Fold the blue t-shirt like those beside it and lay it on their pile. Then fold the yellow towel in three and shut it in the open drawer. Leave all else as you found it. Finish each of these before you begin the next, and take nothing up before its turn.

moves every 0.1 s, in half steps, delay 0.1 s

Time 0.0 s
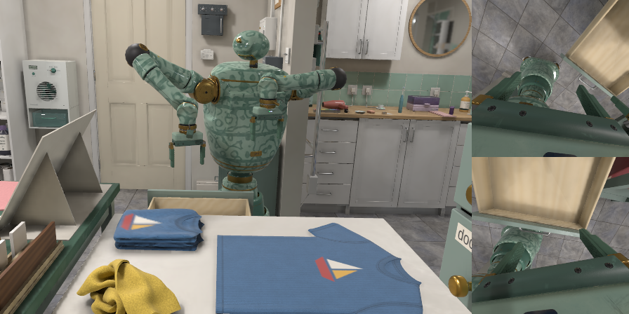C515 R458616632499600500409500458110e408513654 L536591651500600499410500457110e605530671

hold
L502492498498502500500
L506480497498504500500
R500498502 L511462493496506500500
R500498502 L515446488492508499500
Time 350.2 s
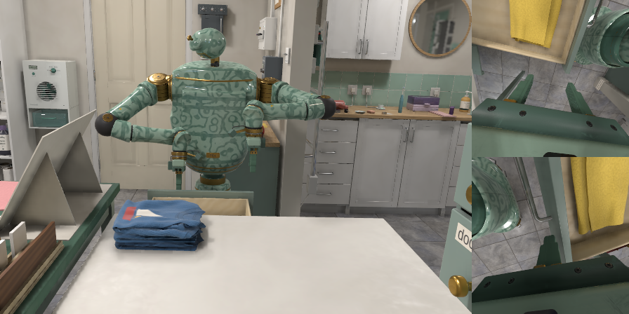C515 R448650647500597478503478403000e379580645 L522614624501600500497500600065e590556646

R501534490498500500500
R501526488496500500500
R501514486
R501506486496500500500
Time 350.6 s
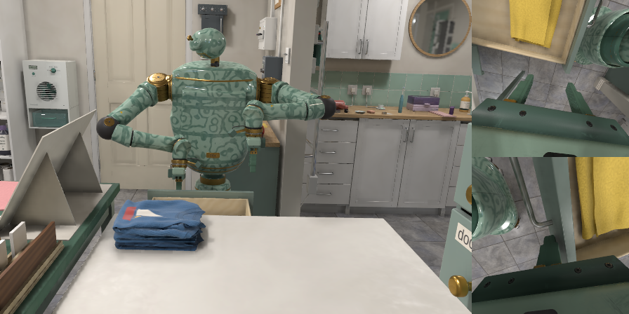C515 R448658645500597476503476403000e379584646 L522614624501600500497500600065e590556646

hold
hold
R500500498
hold
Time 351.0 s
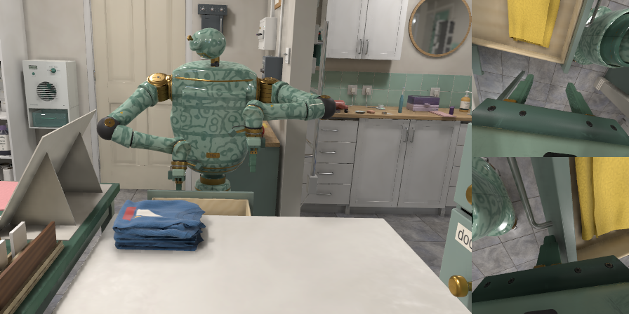C515 R448658643500597475503475403000e379584646 L522614624501600500497500600065e590556646

hold
R499500492498500500500
R499500486496500500500
R500500476494500499500
R501500470492500499500
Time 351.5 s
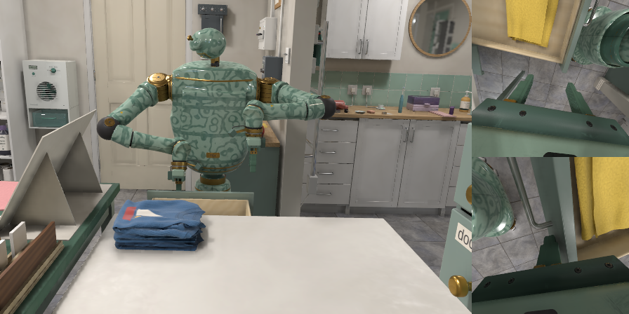C515 R448658641500596473503473404000e379584646 L522614624501600500497500600065e590556646

R500498462490500499500
R500498458488500499500e503492494
R501498454486500499500e503492492
R501496456488500499500
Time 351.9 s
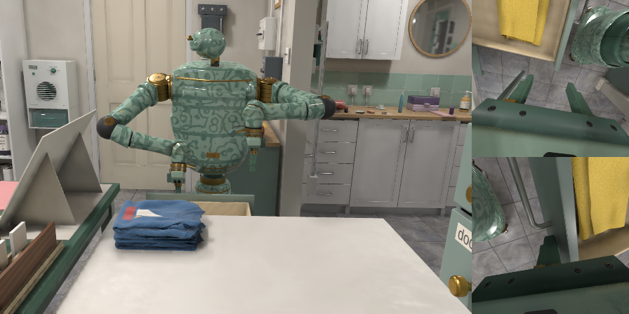C515 R448659632502594465503465406000e380583645 L522614624501600500497500600065e590556646

R500496458488502499500
R501496456488502501500
R501496456488500501500
R503496456488500501500
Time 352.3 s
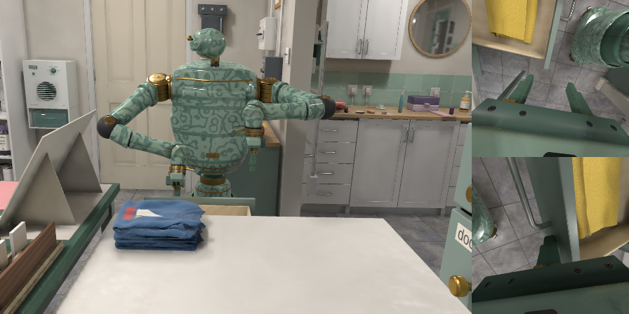C515 R448659624501591459502459409000e380582645 L522614624501600500497500600065e590556646

R503496456486500499500
R503496456486500499500
R500498458488500501500
R500498458488500501500
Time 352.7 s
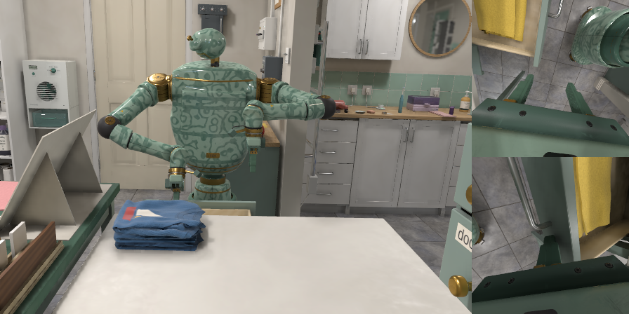C515 R448659615502587451502451413000e381582644 L522614624501600500497500600065e590556646

R500498460488500499500
R502496460488500499500e509494493
R502496458488500501500
R503496456488500501500
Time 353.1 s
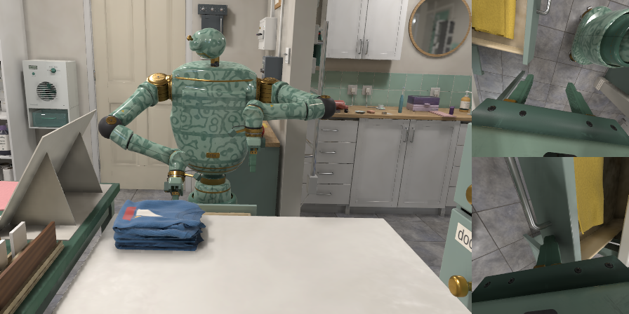C515 R449658607502583445502445417000e382582643 L522614624501600500497500600065e590556646

R502498458488500499500
R502498460488500499500
R502498460488500501500
R502498458490500501500
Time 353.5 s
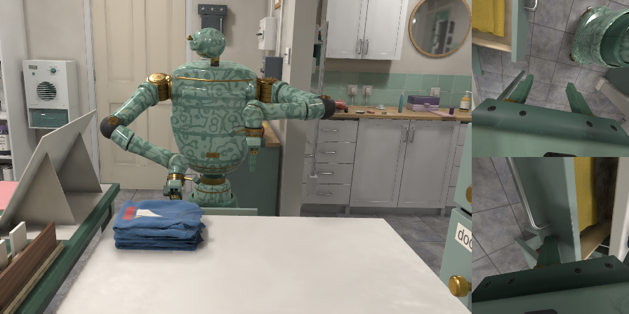C515 R449658598502578438502438422000e384582642 L522614624501600500497500600065e590556646

R500498458492500499500
R500496458492500499500
R500496460492500501500e513496489
R502496458492500501500e515494488
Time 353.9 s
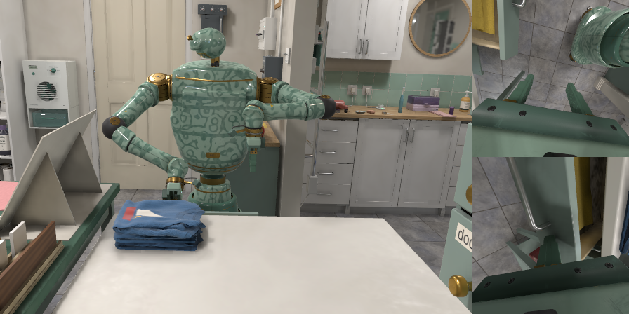C515 R449658589502575433502433425000e386582641 L522614624501600500497500600065e590556646

R502498458490500499500e515498491
R502498460490500499500
R502498466492500499500
R501498470494500499500
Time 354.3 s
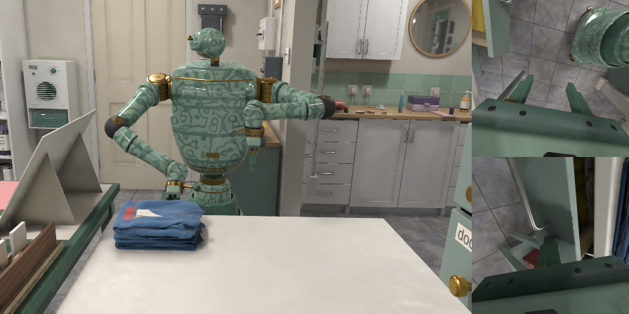C515 R449658579503570429501429430000e390582639 L522614624501600500497500600065e590556646

R500498476496500502500
R500498482496500502500
hold
hold
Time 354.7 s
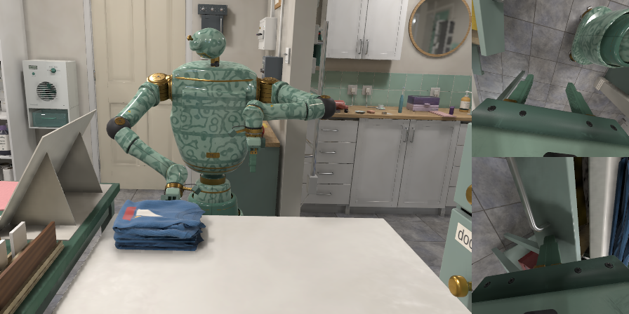C515 R449658576502568427502427432000e391582638 L522614624501600500497500600065e590556646

hold
R500498496496500500500
R501498490492500499500
R501498486488500499500
R501498486484500500500
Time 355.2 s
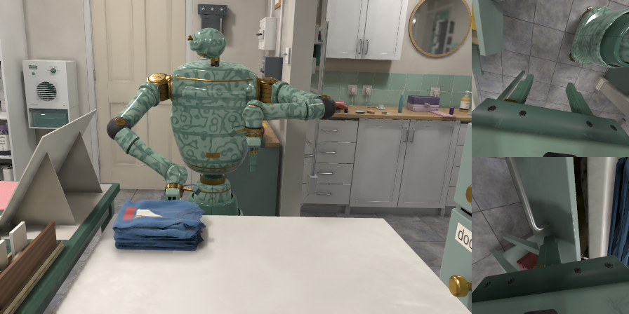C515 R449658575502566425502425434000e392583639 L522614624501600500497500600065e590556646

R501498486484500500500
R501498486486500499500
R501498486486500499500
R501500488486500501500
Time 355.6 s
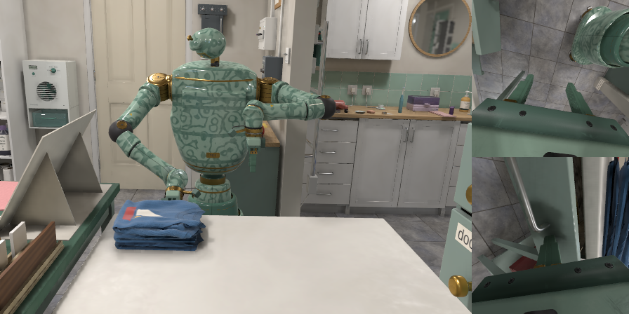C515 R450658572503558419501419442000e393586640 L522614624501600500497500600065e590556646

R501498488486500501500
R501498488486500501500
R501498486486500499500
R501498486488500499500
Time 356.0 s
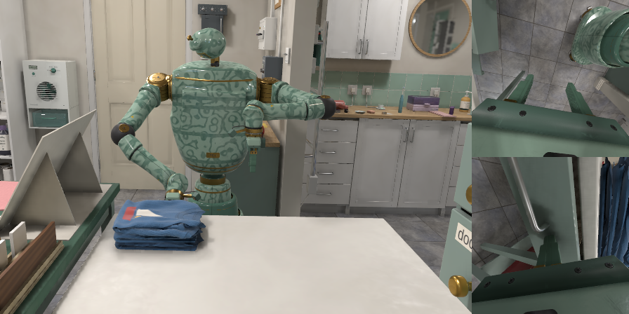C515 R450659569502549413501413451000e395589641 L522614624501600500497500600065e590556646

R501498488490500501500
R501498488490500501500
R501498488492500499500
R501498488e511496493
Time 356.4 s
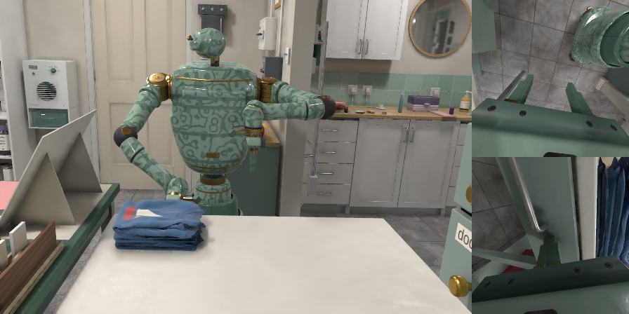C515 R450659566502542409501409458000e397591642 L522614624501600500497500600065e590556646

R501498488
R501500488
R501500488
R501500488
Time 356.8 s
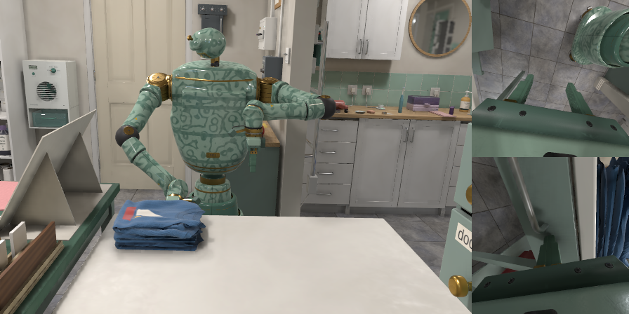C515 R450659564502541409501409459000e399591641 L522614624501600500497500600065e590556646

R501500488
R500500500
hold
hold
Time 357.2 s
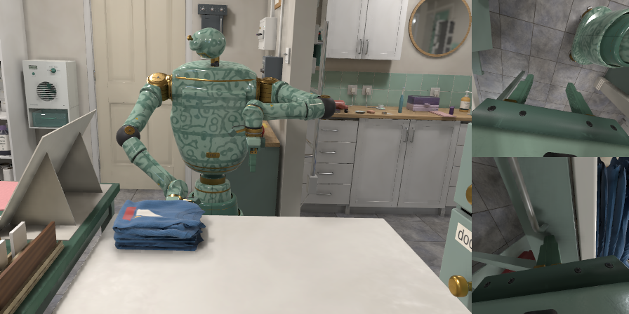C515 R450659563502541409501409459000e400591641 L522614624501600500497500600065e590556646

hold
hold
hold
R501498508502500500510
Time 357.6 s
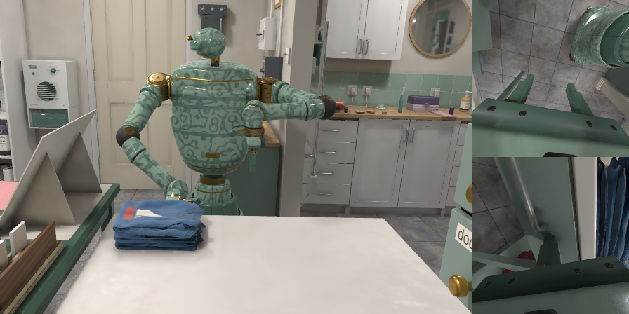C515 R450659563502541409501409459000e399591640 L522614624501600500497500600065e590556646

R500498518504500500511
R499494530504500500500
R498494540506500501509
R497488546508498501500
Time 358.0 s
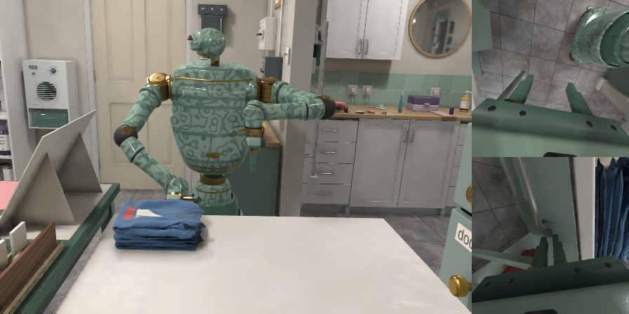C515 R450658568502543410501410457020e397591641 L522614624501600500497500600065e590556646

R497482548512500501513
R497474546516500502500e468478499
R499470544522500500512e468468495
R497468544524500500500
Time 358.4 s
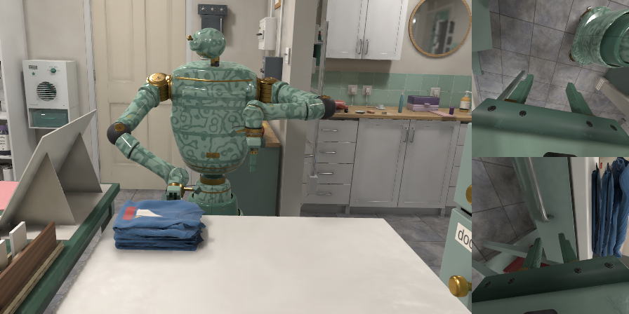C515 R449654577502552414502414448044e390588643 L522614624501600500497500600065e590556646

R497464544524500500512
R497464544524500500500
R500462542524500502510
R500462542524500502500
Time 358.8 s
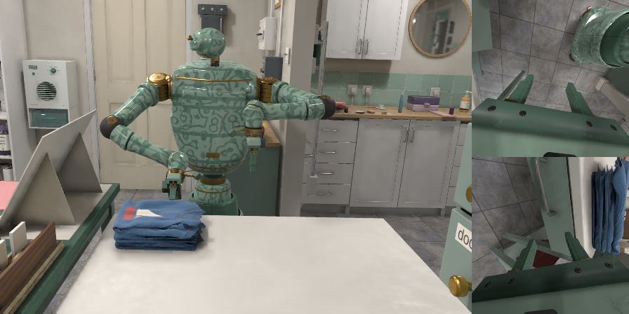C515 R449646586503566425502425434067e384582642 L522614624501600500497500600065e590556646

R498458540522500502504
R498456538520500500500e487464493
R498456536520500500504
R498454534520500502500
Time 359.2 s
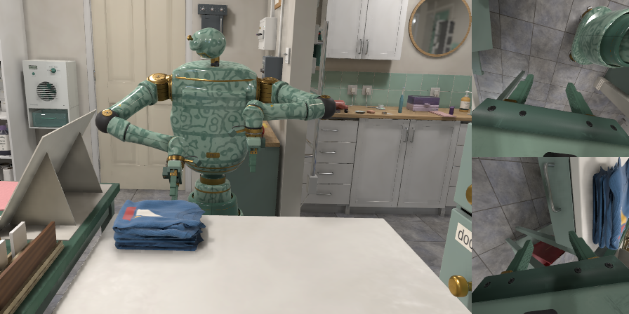C515 R449637594502576435502435424075e380576642 L522614624501600500497500600065e590556646

R499452532520500502505
R499452532518502502500
R499452532518502500503
R499452532518500500500
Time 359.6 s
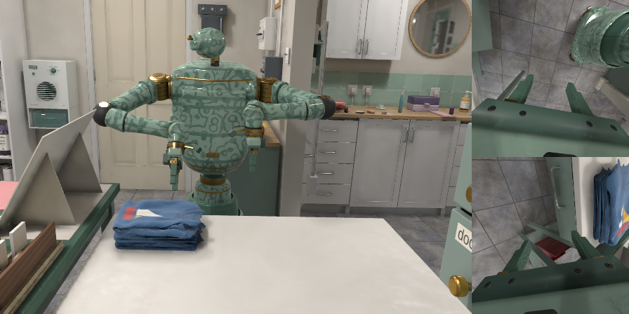C515 R449627601502584446503446416083e378569640 L522614624501600500497500600065e590556646

R499452530518500502504
R497456528518500502500
R500462524516500502500
R500470518512502501500
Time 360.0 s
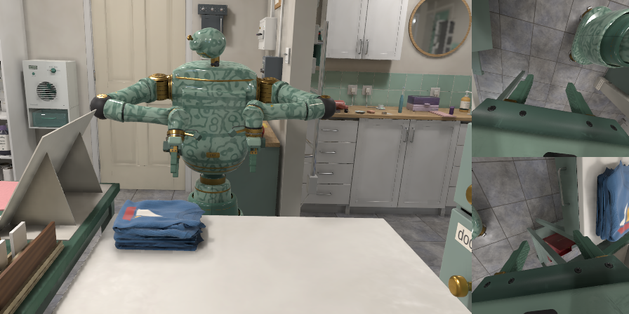C515 R449618607502590457503457410087e377561639 L522614624501600500497500600065e590556646

R499478514508502501500
R499488508
hold
hold
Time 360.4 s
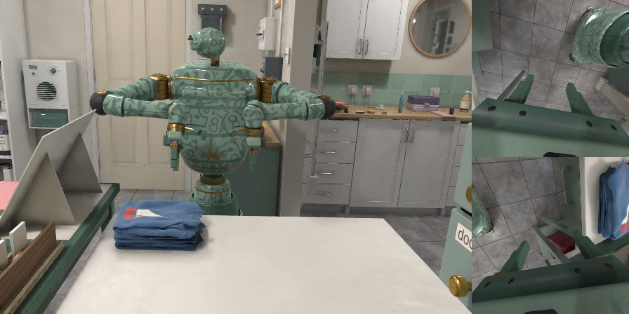C515 R449614609501592461502461408087e377557638 L522614624501600500497500600065e590556646

R500500500
hold
hold
hold
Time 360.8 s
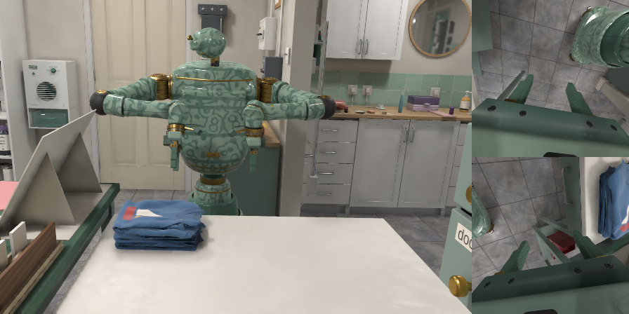C515 R449614609501592461502461408087e377557638 L522614624501600500497500600065e590556646

hold
hold
hold
hold
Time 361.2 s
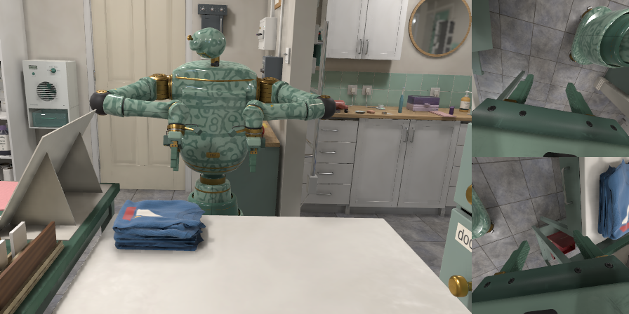C515 R449614609501592461502461408087e377557638 L522614624501600500497500600065e590556646

done
